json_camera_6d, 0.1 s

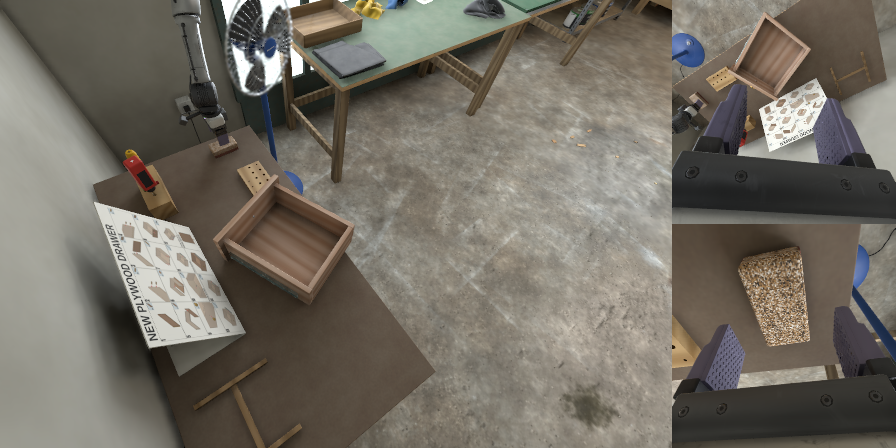R -449 -344 1185, -5 53 85, -57 -71 41, 82. L 29 -295 356, 12 54 83, -10 84 -53, 62. Base. Camera 1700, 5 -53 -85
{"right": {"position": [-0.449, -0.344, 1.185], "rotation": [-0.819, 0.463, -0.338, -0.571, -0.709, 0.413], "gripper": 0.082}, "left": {"position": [0.029, -0.295, 0.356], "rotation": [0.988, 0.021, -0.155, -0.101, 0.841, -0.531], "gripper": 0.062}, "base": [0.000, 0.000, 0.000]}

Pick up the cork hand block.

{"right": {"position": [-0.449, -0.344, 1.185], "rotation": [-0.819, 0.463, -0.339, -0.572, -0.709, 0.412], "gripper": 0.082}, "left": {"position": [0.029, -0.295, 0.356], "rotation": [0.988, 0.021, -0.155, -0.101, 0.841, -0.532], "gripper": 0.062}, "base": [0.000, 0.000, 0.000]}
